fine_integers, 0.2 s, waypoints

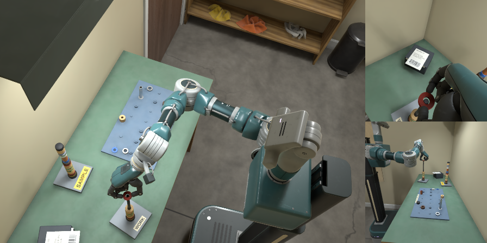R 487 131 263, -21 31 -93, 94 34 -10, 14, tips 17 25 106, 18 66 108, 6 44 66, -10 42 58, -21 41 53. Camera 335 460 1332, 3 -52 -85, -97 -22 10
48661,13136,26257,-16180,-22598,-1837,1445,1714,2544,10623,1779,6582,10773,630,4395,6611,-1005,4186,5841,-2137,4080,5298

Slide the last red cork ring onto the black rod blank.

48687,13081,24435,-16174,-22580,-1823,1117,1667,2689,10499,1837,6190,10600,632,4394,6621,-1017,4188,5832,-2092,4080,5311
